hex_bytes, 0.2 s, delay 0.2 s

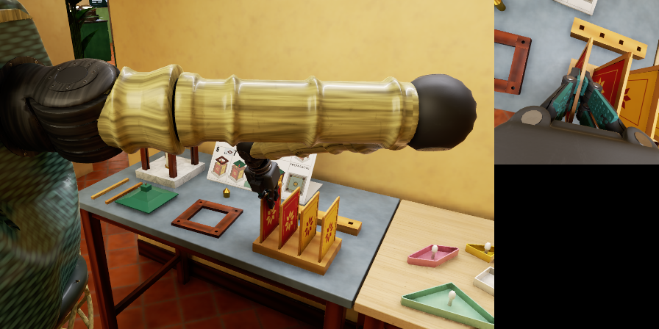R 72 570 1034, 24 88 41, 87 -1 -49, 3. Base. Camera 718, 0 41 91, 100 0 0

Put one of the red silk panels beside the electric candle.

8B17C470880D7FE7F6FFF800800800
